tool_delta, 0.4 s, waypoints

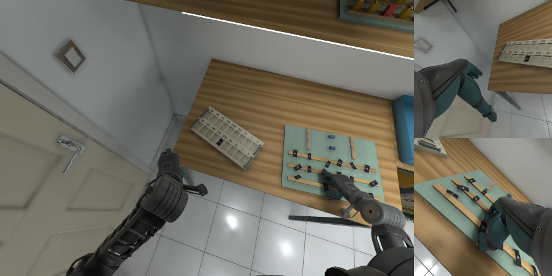R 504 743 96, 0 100 1, 3 -1 100, 19, tips 17 22 107, 17 68 108, 6 44 70, -10 40 62. L -101 576 129, 0 100 0, 27 0 -96, 96, tips 15 12 123, 21 -106 124, 4 -106 125, -13 -107 122. Base. Head -15 66. Camera 755, 0 92 40, 100 0 0

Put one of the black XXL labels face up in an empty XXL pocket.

R501500491500501501485t500504498i500494498m500500495r500501496 L500500500 B500500501
